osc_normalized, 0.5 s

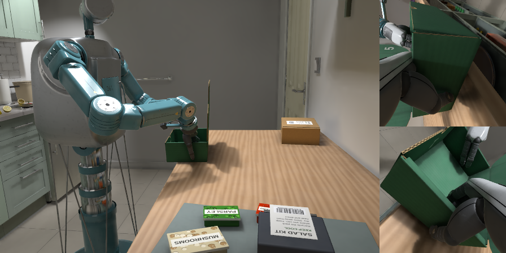R 477 -125 875, 15 -9 -98, 3 100 -9, 21, tips 15 28 123, 21 64 123, 4 65 123. L 471 106 875, 63 -1 -77, -5 100 -5, 3, tips 16 -39 122, 23 -56 123, 5 -58 124. Base. Camera 585 -1217 1230, -10 97 -21, 99 10 -4

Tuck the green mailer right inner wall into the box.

[-0.001, -0.011, -0.011, 0.000, 0.000, 0.000, 1.00, 0.003, 0.038, -0.017, 0.001, -0.029, -0.004, -0.001, -0.034, -0.005, 0.000, 0.000, 0.000, 0.000, 0.000, 0.000, 1.00, 0.000, 0.000, 0.000, 0.000, 0.000, 0.000, 0.000, 0.000, 0.000, 0.000, 0.000, 0.000]
